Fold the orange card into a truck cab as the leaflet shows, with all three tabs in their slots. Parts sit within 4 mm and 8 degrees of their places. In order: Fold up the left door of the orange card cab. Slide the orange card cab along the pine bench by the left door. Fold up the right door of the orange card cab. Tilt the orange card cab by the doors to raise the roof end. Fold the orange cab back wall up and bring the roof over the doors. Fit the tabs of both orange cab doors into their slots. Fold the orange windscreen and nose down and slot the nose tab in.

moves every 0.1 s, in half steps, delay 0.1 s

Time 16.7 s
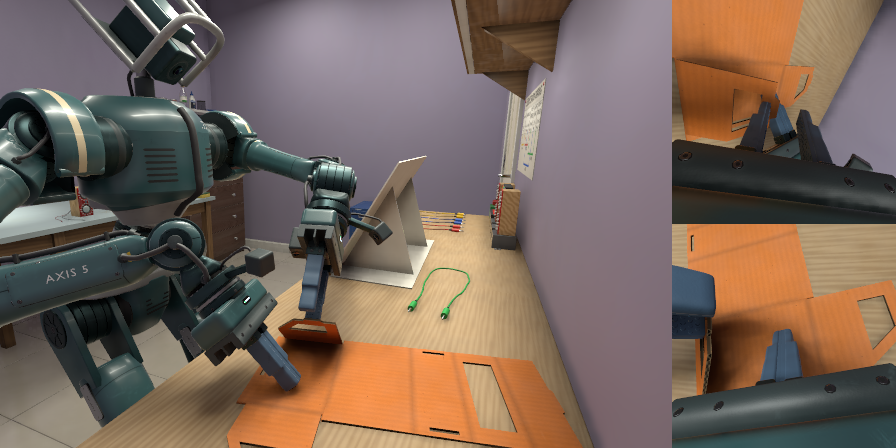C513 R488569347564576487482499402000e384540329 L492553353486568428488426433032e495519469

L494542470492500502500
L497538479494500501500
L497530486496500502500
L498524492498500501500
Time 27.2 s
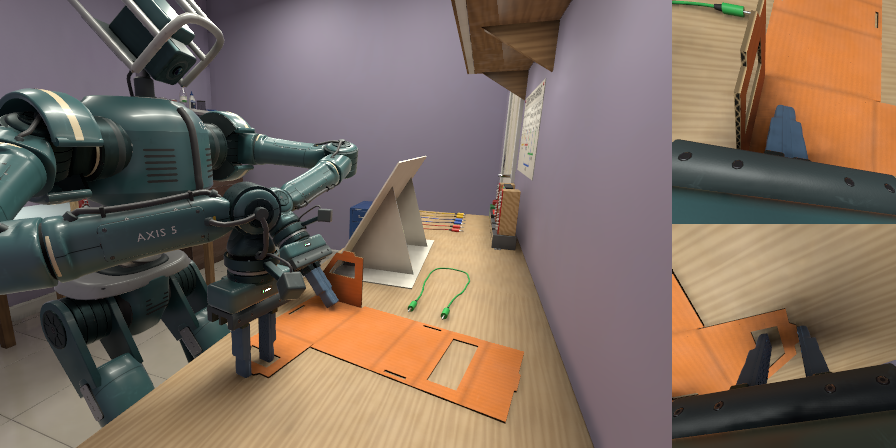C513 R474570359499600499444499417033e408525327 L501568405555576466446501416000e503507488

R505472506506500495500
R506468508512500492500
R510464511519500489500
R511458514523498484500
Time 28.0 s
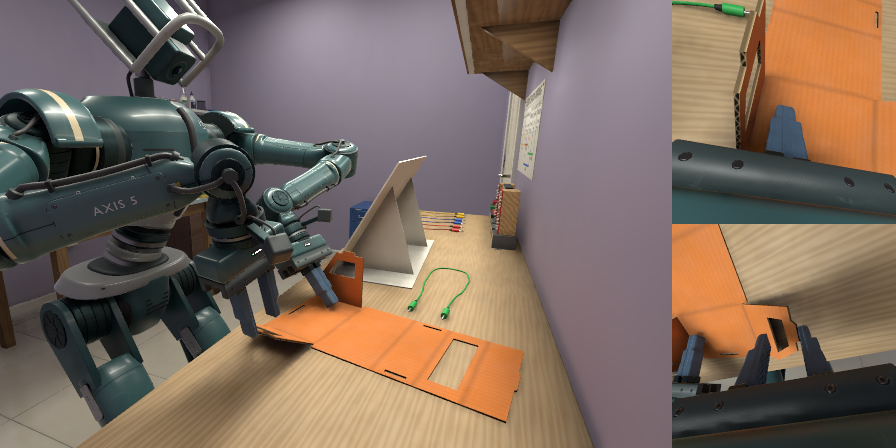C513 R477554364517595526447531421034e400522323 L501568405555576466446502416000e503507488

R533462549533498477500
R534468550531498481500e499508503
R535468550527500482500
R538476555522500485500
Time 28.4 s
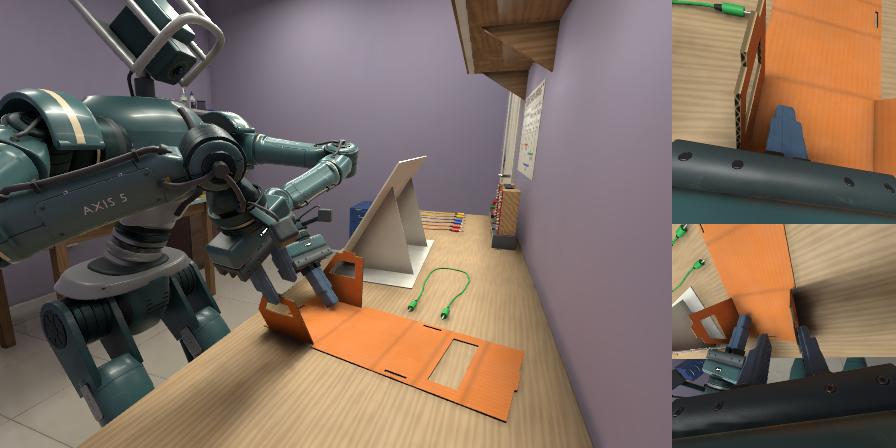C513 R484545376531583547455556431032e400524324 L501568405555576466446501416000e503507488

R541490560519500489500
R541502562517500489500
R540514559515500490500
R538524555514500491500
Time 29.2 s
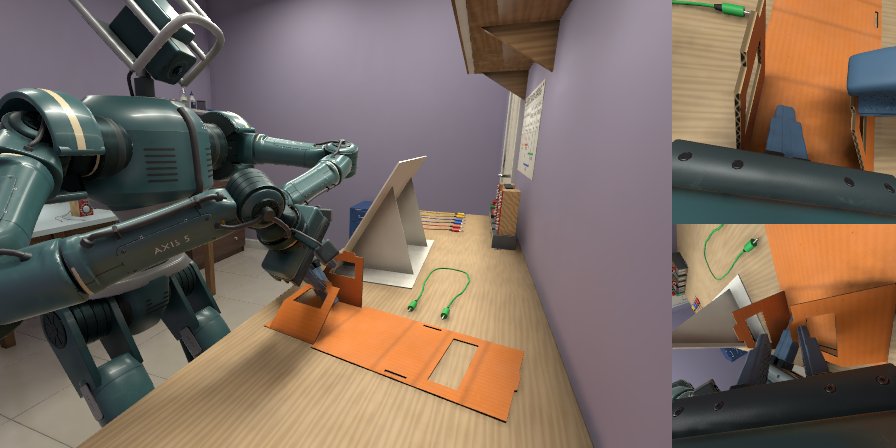C513 R498555397541567562463574444032e410536333 L501568405555576466446501416000e503507488

R514540520507500496500
R511534513505500497500
R508528507
R504520505
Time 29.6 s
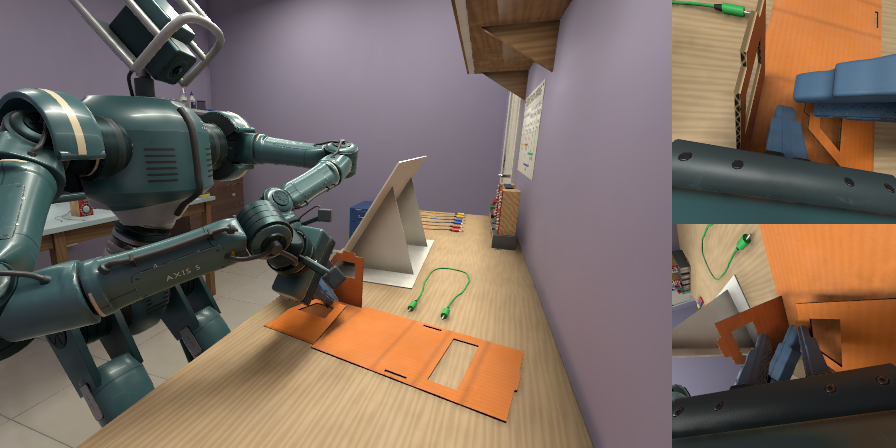C513 R500561400542565564464576446032e410541336 L501568405555576466446501416000e503507488

R503510501
hold
R502502499
hold
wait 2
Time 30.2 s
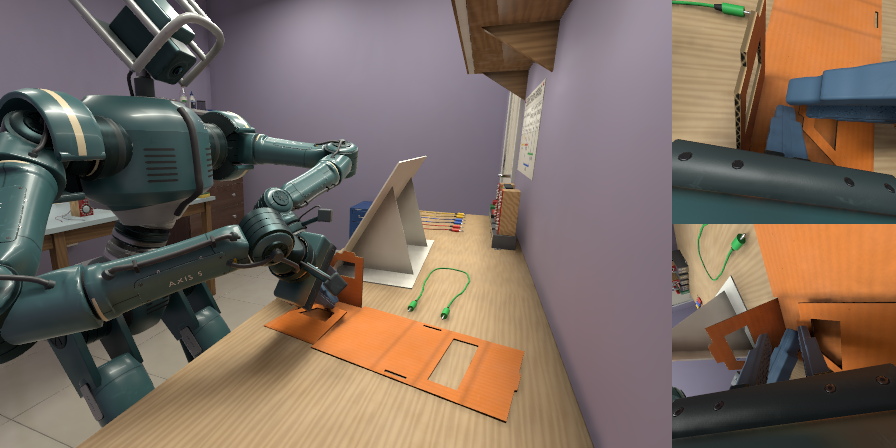C513 R500562400542565564464576446032e410541336 L501568405555576466446501416000e503507488

hold
R501502497
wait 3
L497502504
L493490508
R502502499 L476480519503500505500
L458476527504500507500
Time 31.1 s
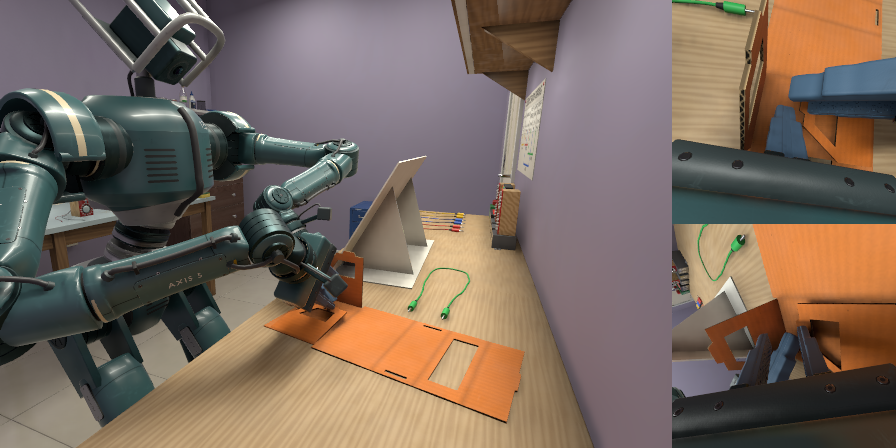C513 R501562400542565564464576446032e410541336 L498566407554578467446501416000e504505489

L448480534506498508500
L451480537506498508532
L468472540510500515500
L488466539515500522500
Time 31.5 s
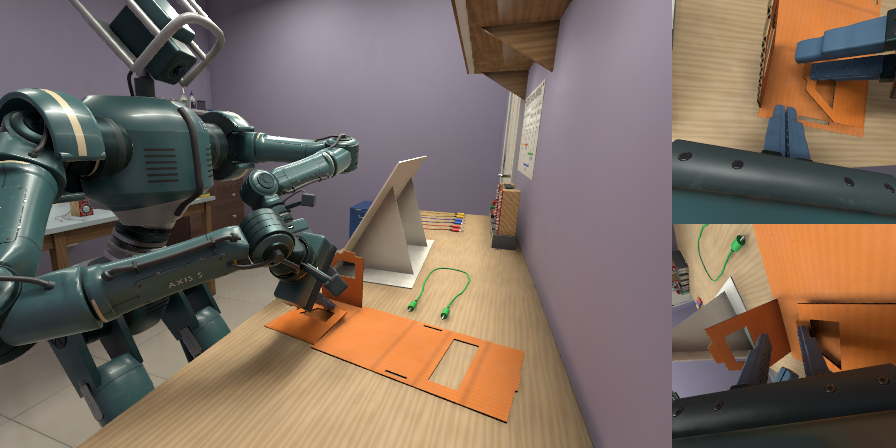C513 R501562400542565564464576446032e410541336 L488561415548583471446501416010e504502492

L499462538517500525500
L504462536517498525500
L512466521519498526500
L521470501519500526500
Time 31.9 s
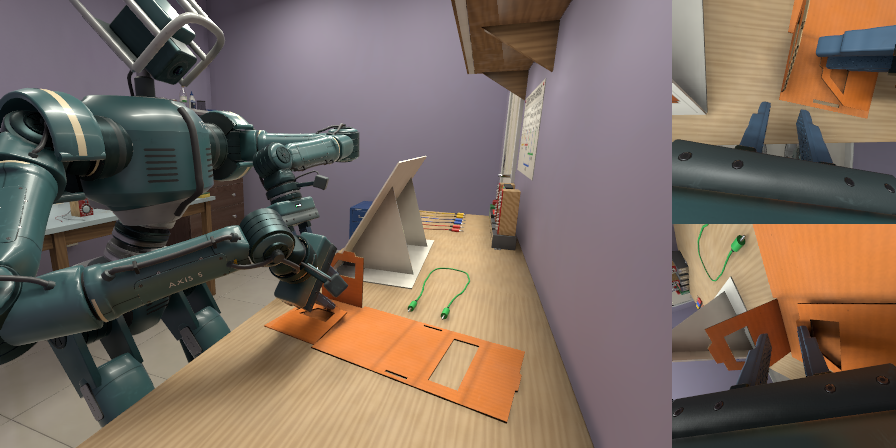C513 R501562400542565564464576446032e410541336 L489553421531593482447501416032e505496499

L527474487517500525500
L530480483516500523500
L532492480511500519500
R499498498498500501500 L536500478509498514500
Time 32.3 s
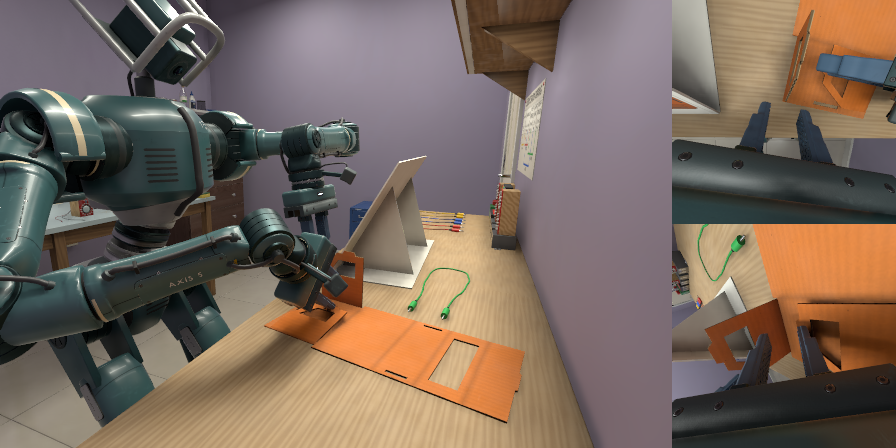C513 R501562400542565564464576446032e410541336 L495548418514599492446501416032e504494496

R496486493491500504500 L540506476508498512500
R491468486483500511500 L541508475507500510500
R489454481478500515500 L539508474506500508500
R483450475475500517500 L535506476506500508500
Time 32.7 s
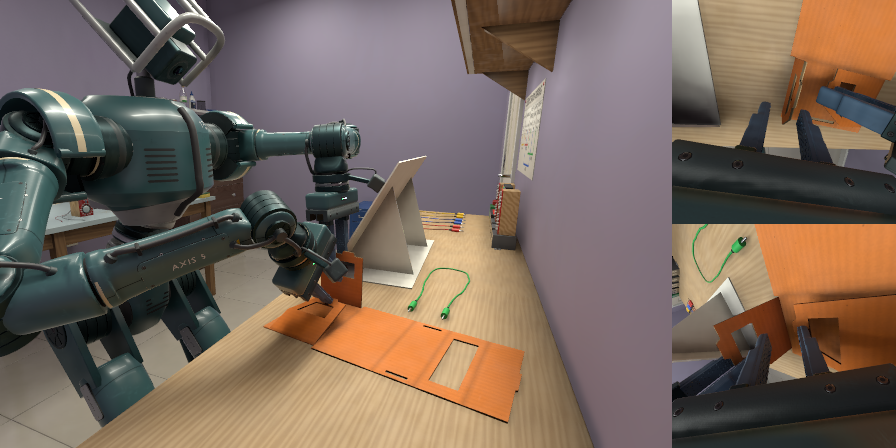C513 R499556398537574556459568439032e414535334 L503550413505600498446501416032e504496489

R476458465471500519500 L529506481506500508500
R472466456469500519500 L522504487505500506500
R470472452468500522500 L512502492
R470480452468498522500e518450491
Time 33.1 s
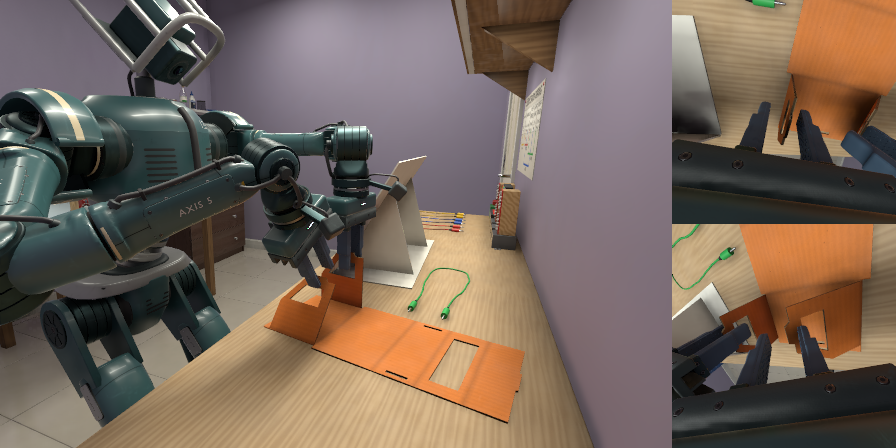C513 R493548389526589538451546426032e418525332 L508550410500600502446502416032e503497484

R474494459470498521500 L500502500500500500500
R479506466470500521500
R482514473469500519500
R485516474469500519500
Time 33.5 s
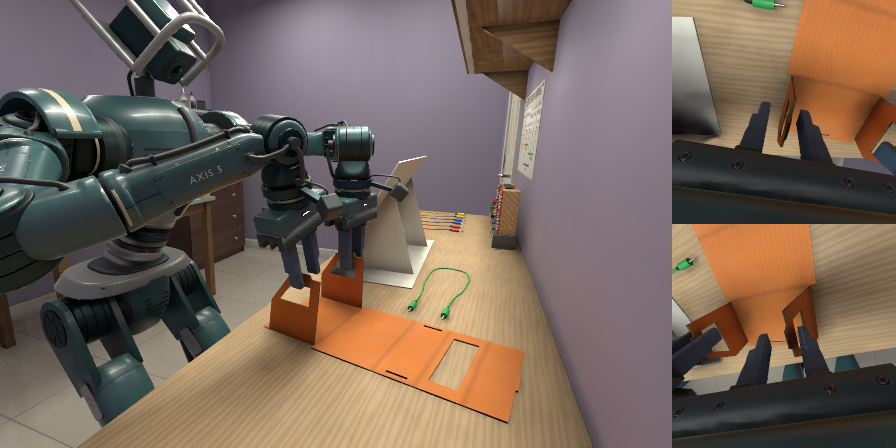C513 R488549380510598515446518418032e422518332 L508551410500600502446502416032e503497484

R487514478471500519500e528470511
R489510483475500517500e527460509
R493504490483500511500
R498502496
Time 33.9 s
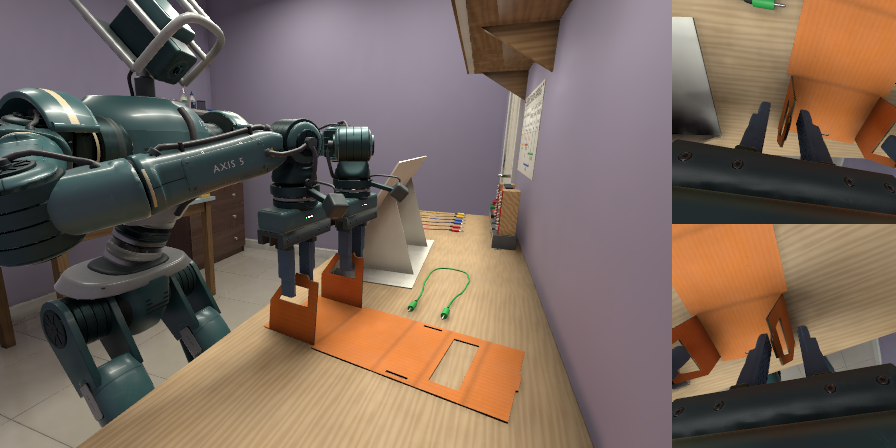C513 R486551377500600500445500417032e427512334 L508551410500600502446502416032e503497484

hold
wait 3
R498500501
hold
hold
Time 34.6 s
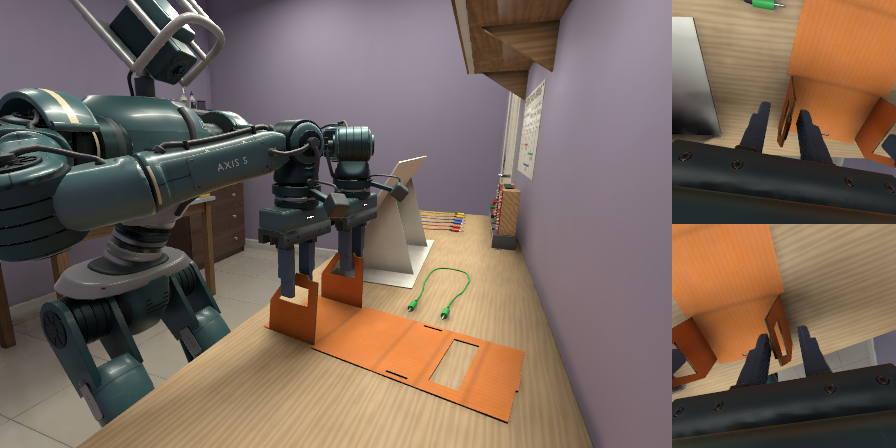C513 R486551377500600499445499417032e427512334 L508551410500600502446502416032e503497484

hold
R502500499500498500500 L495498498498500501500
R503500496503496501468 L489496496497500504468
L492496497
R500500500500500500500
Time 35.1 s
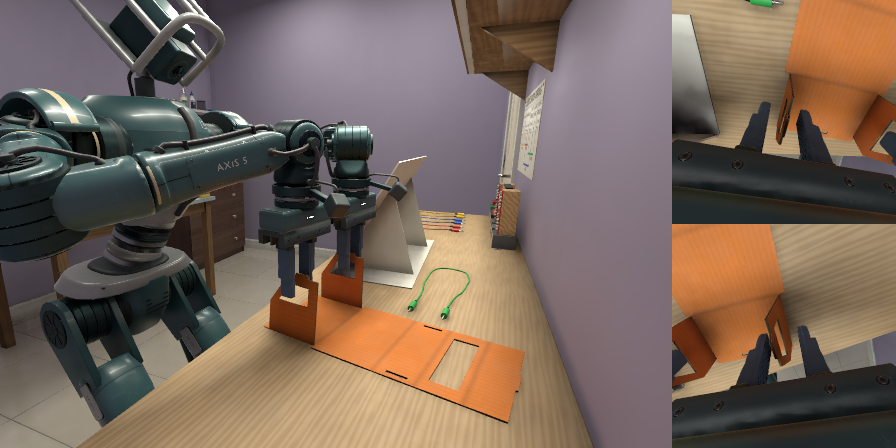C513 R486551377499600501446500416022e427512334 L506550409499600500446500416023e503497484

hold
R500500500 L500500500
hold
hold
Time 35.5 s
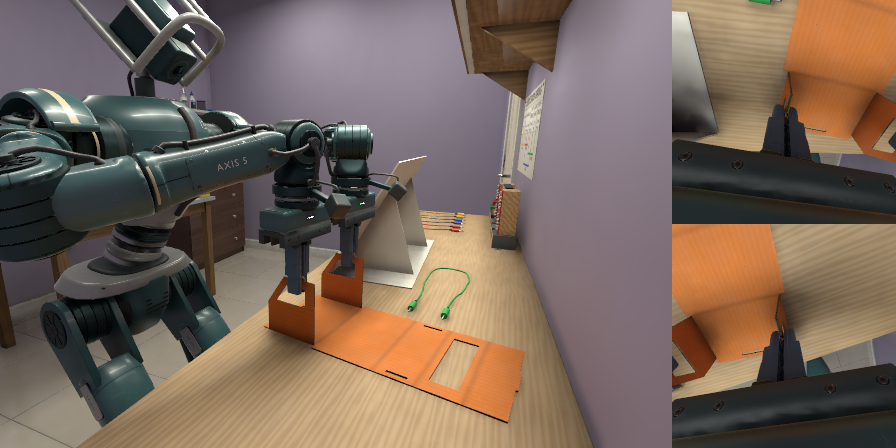C513 R486551377500600500446500416003e427512334 L506550409499600500446500416003e503497484

hold
R500500500500500500517
hold
hold
hold
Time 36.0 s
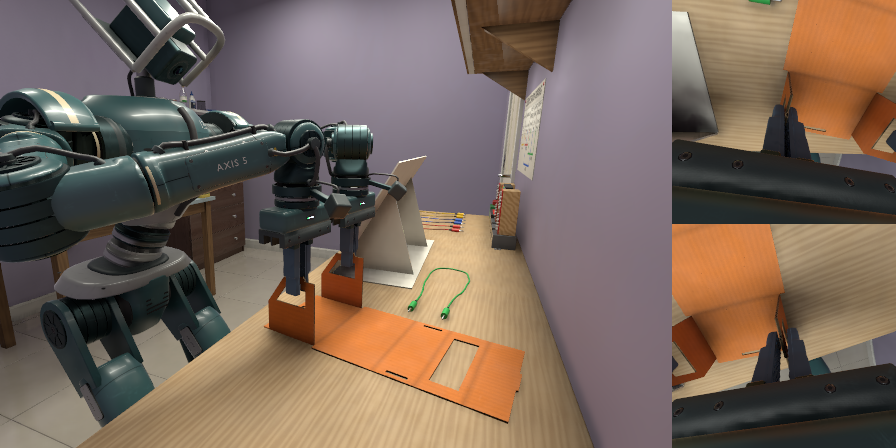C513 R486551377500600500446500416019e427512334 L506550409499600500446500416003e503497484

R500498500
R500482500e500476496
R500462500e502458495
R500450500e503452496
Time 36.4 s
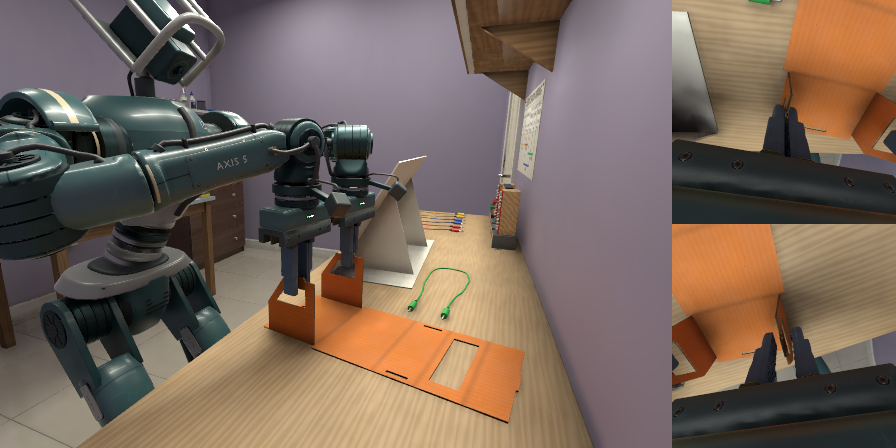C513 R486547377500600500446500416019e427507333 L506550409499600500446500416003e503497484

R499452498500502500481e497454495
R503464492507508496500e488472490
R506478484514514493500e476490483
R509486473519518489500e467504478
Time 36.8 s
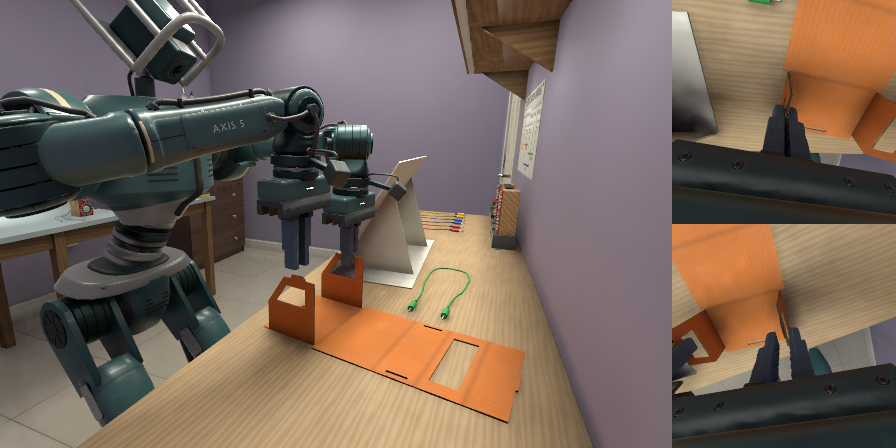C513 R486539376502600504443504418004e425501331 L506550409499600500446500416003e503497484

R509486464519522489500
R511488459521522488500
R514488455521524488500
R513490454522524487500
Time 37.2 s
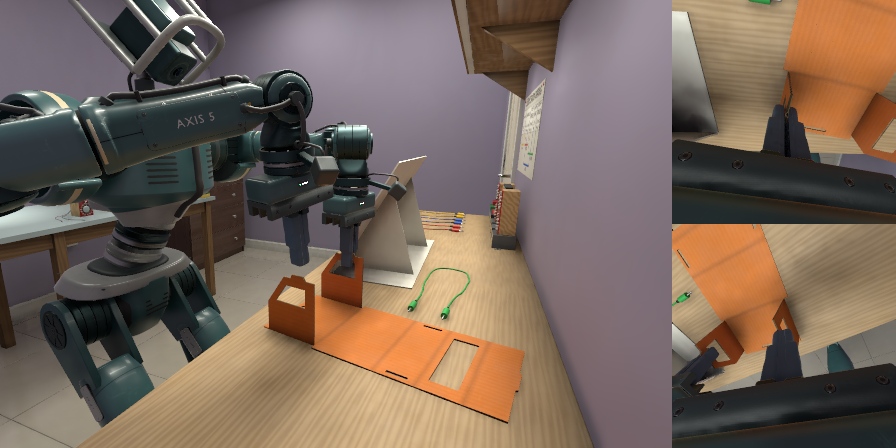C513 R489536368512598517432521430000e416503326 L506550409499600500446500416003e503497484

R515490453522524487500
R516492455522524487500
R517492458522522487500
R520492464521522488500
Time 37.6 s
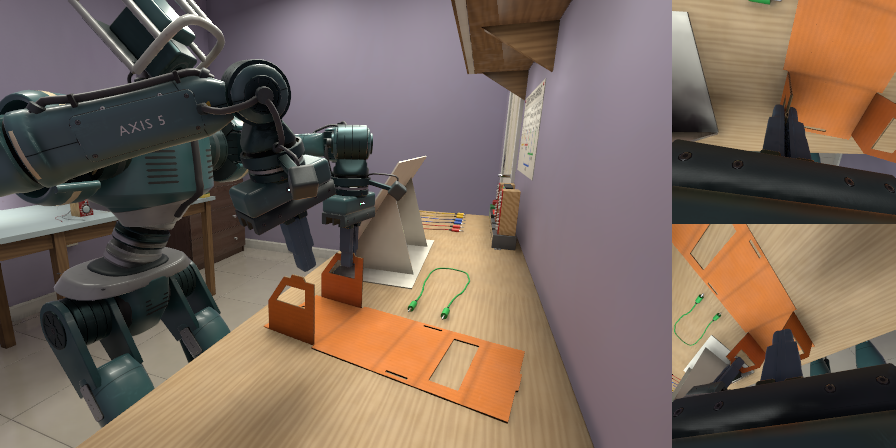C513 R492534359526592530424538448000e408506323 L506550409499600500446500416003e503497484

R521494470521520488500
R522498481524518490500
R522504489529512495500
R524510495531510496500
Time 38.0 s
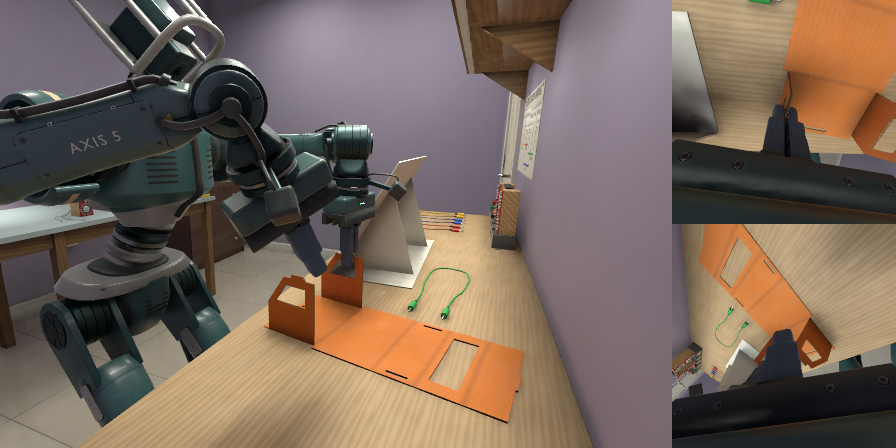C513 R497534353537582543421552468000e405510322 L506550409499600500446500416003e503497484

R525514497533510495500 L500500500499500498500
R524514495536510496500 L496496502496500493500
R524516495536510496500 L493494504492500488500
R524518495536510496500 L489490505489500486500
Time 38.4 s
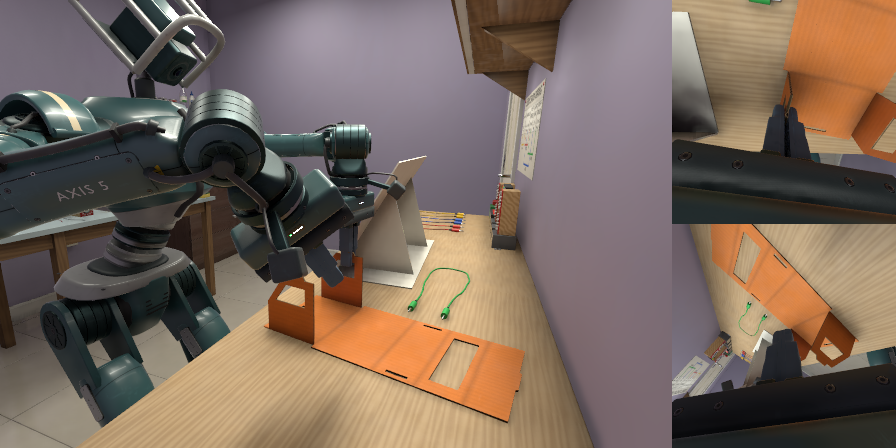C513 R502537352543568559421560489000e405516323 L505549410503600498446500416003e503496486

R525520497537510498500e507526510 L486490509488500484500
R525522497538510497500 L485488510489500483500
R524520495538510497500 L485488510489500483500
R522522496538508497500 L484490508489500483500
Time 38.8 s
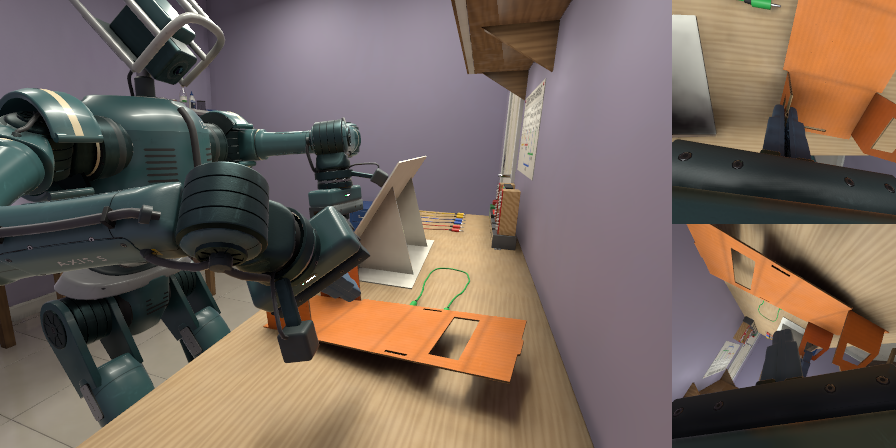C513 R507541351549548572422562512000e407522326 L502547412516598490446500416003e504494492

R522520496537508498500 L482492509488500484500
R520520495537510498500 L483492511488500484500
R520518495537510498500 L483492511489500483500
R520516495535508499500 L486494509490500485500
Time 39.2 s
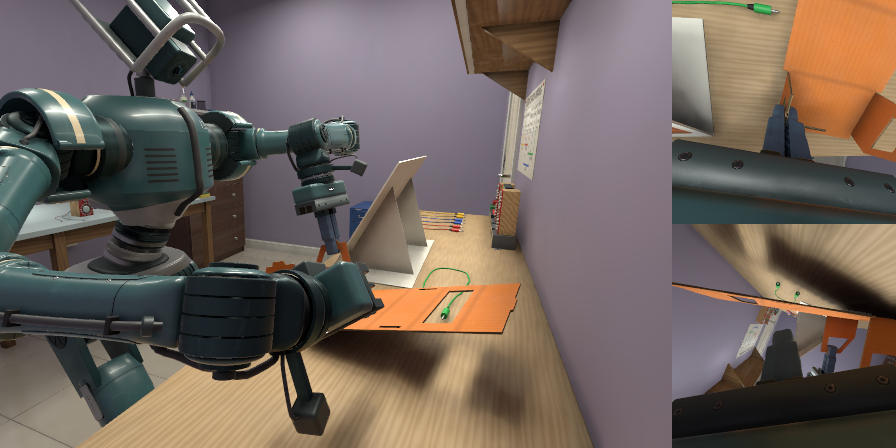C513 R512545350555526579425557533000e411530330 L499545414529594481447500416003e504492496

R518516496535508499500 L490496507491500486500
R515514495532508498500
R513512496530508498500 L498498501498500496500
R513508496528508498500
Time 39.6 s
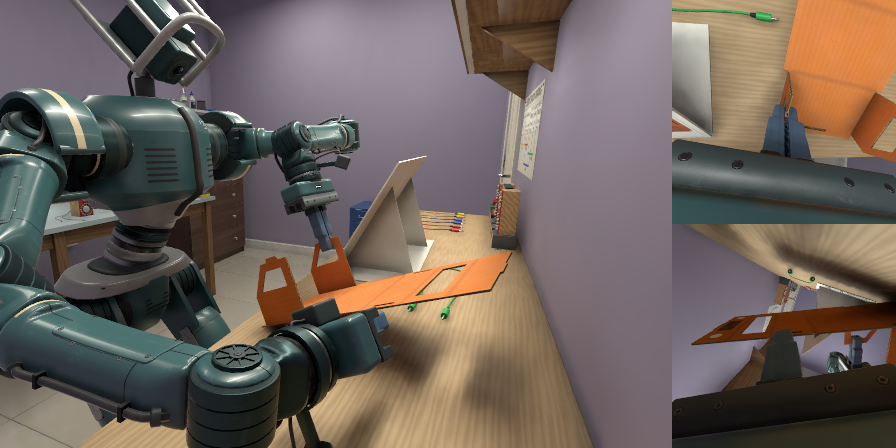C513 R515548348560506580428548550000e415536336 L498545415535591478447500415003e504492498

R512506497526506498500e515528526
R505502497515504499500e509520518 Le500494500
hold
hold
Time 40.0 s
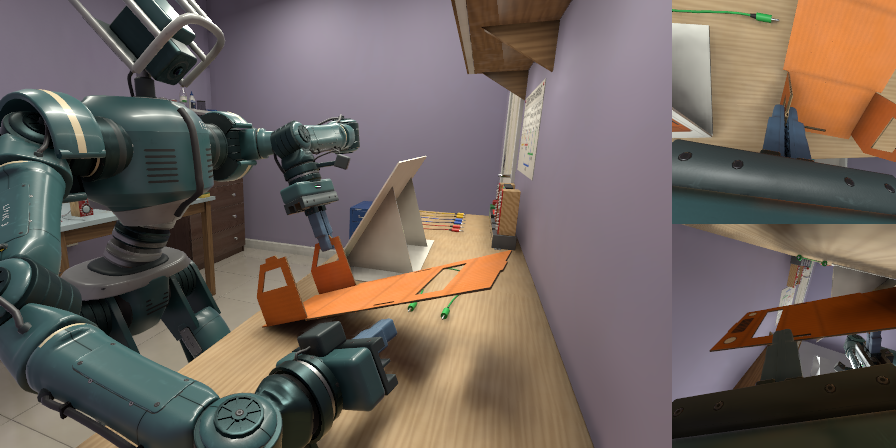C513 R517549348562496578430542558000e416540339 L498544414535591478446500416003e504491498

R500502500
R501502502 L500502500
R508500512
R519496524500498500500
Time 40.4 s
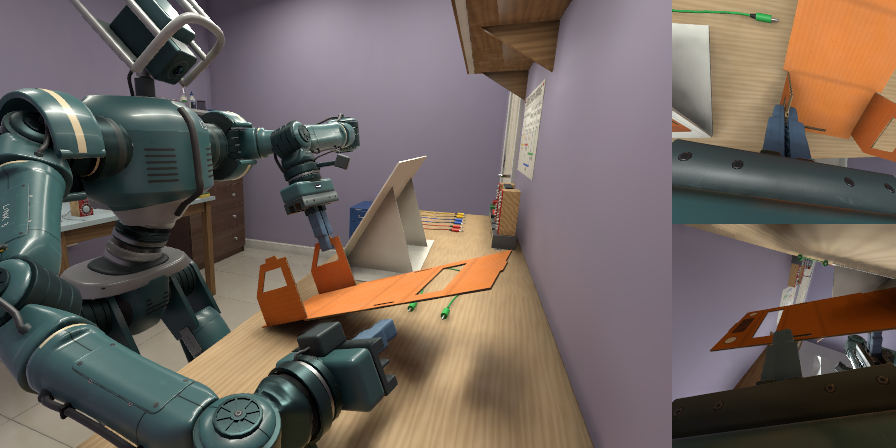C513 R517549348562496578430542558000e417540339 L498545414535591478447500415003e504491498

R530494539
R536496547
R538496550502500499500
R535494550
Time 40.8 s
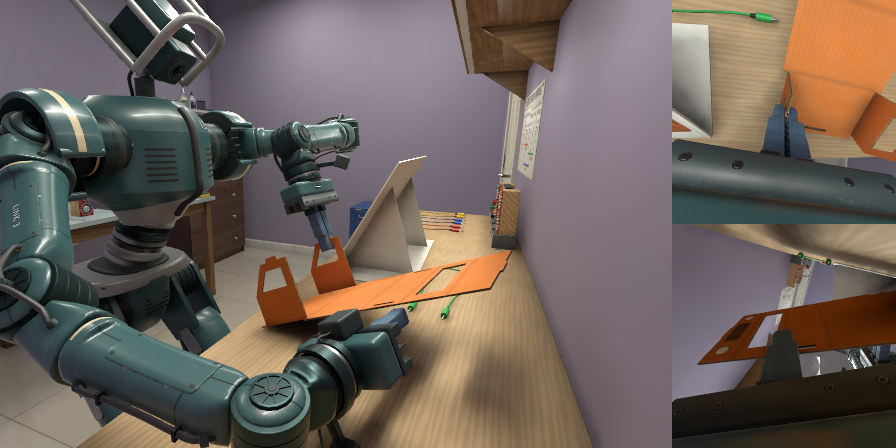C513 R523548357561496579429542557000e422541343 L498545414535591478447500416003e504491498

R532496542 L500498500
R524498531 L500498500500500500520
R513498518 L500498500
hold
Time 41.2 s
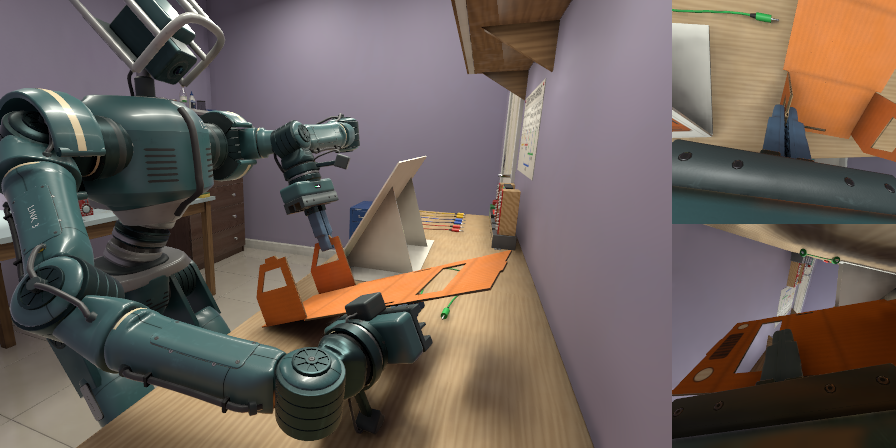C513 R529547365561495579430542558000e425541347 L498544415535591478447500416012e504491498

R500500500
hold
hold
L500496500
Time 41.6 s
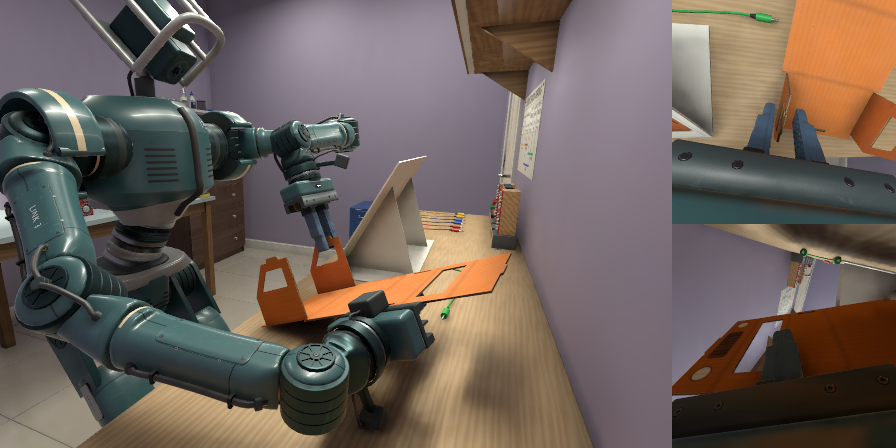C513 R530547365561495579430542558000e425541347 L498544415535591478446500416023e504491498

L495482503
L488466508
L483458511
L479460508500500500478
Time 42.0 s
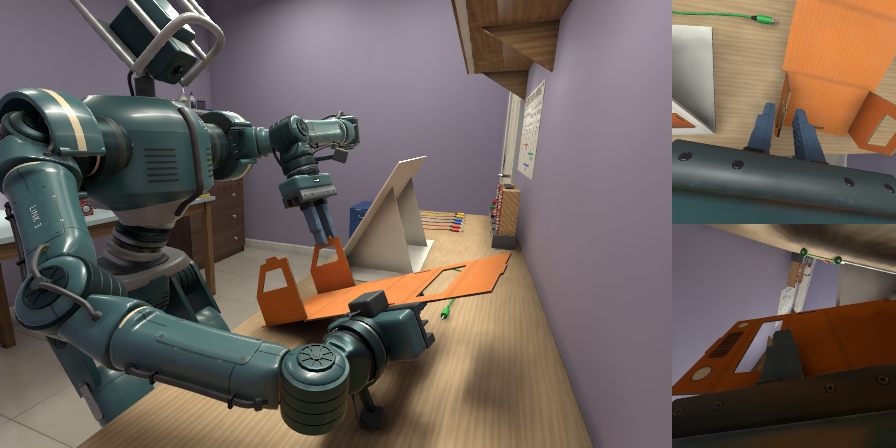C513 R529547365561495579430542558000e425541347 L495538416535591477446500416023e504488499

L465482488497500495500
L451504464491500486500
L444520449489500483500
L447526446489500483500
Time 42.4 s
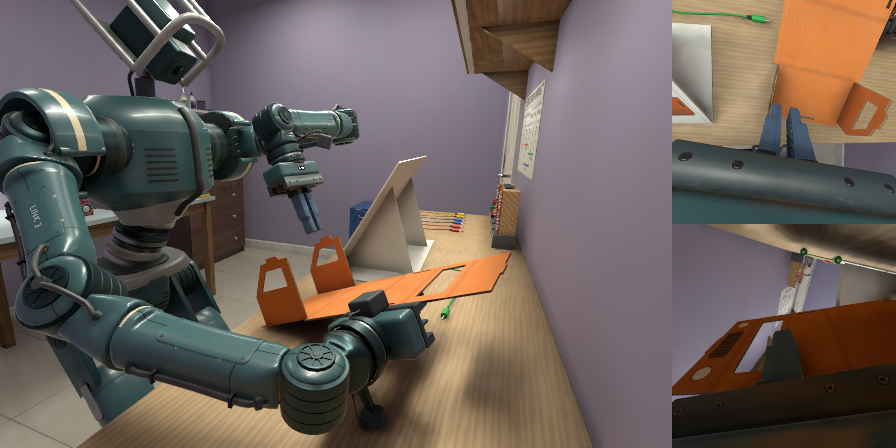C513 R530547365561495579430542558000e425541347 L488537411541588474447500415000e503486489

L472542451489500483500
L498556459489500486500
L516570463489500487500
L523576464491502486500
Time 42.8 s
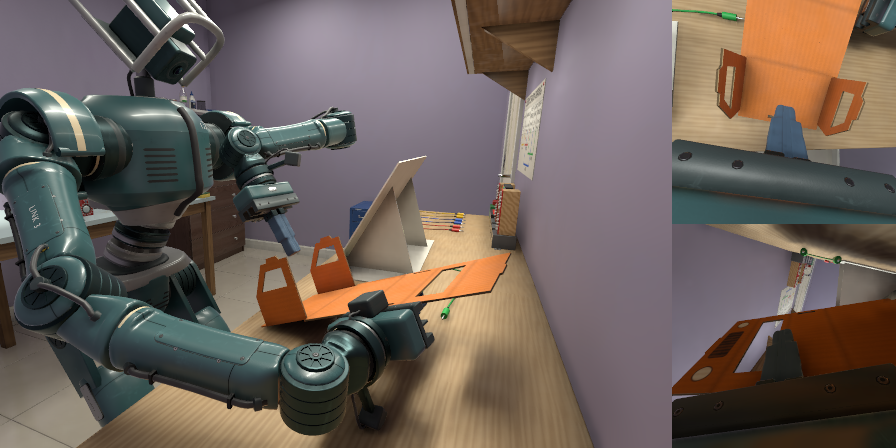C513 R530547365561495579430542558000e425541347 L484549401552579468447500415000e501492477

L522572467492502488500
L521564474493500490500
L516548483495500494500
L511534490
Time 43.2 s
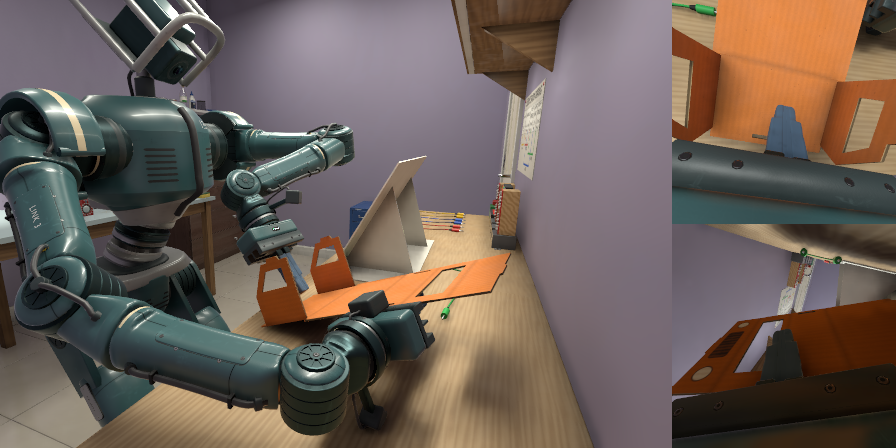C513 R530547365561495579430542558000e425541347 L489562395558574464447500415000e499500473

L509522496
L505522497
R500500500500498500500 L504524498
L502526499
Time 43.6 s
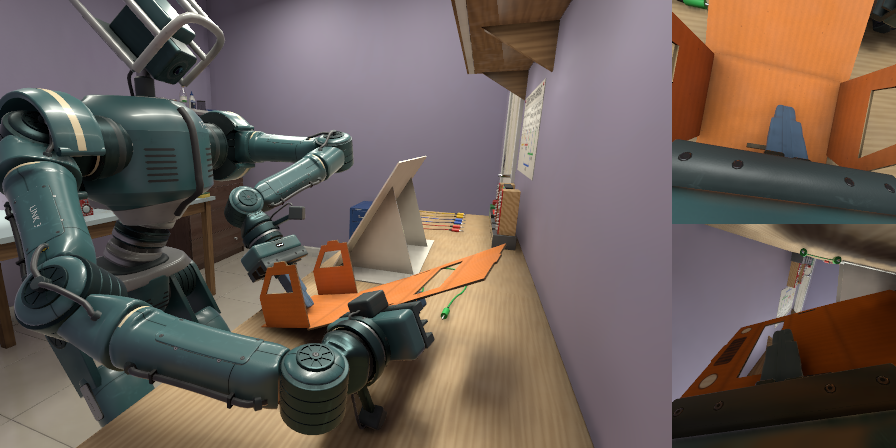C513 R529547365561495579430542558000e426541347 L490566394558572463447500415000e499503472

L500526500
L500524500
hold
hold
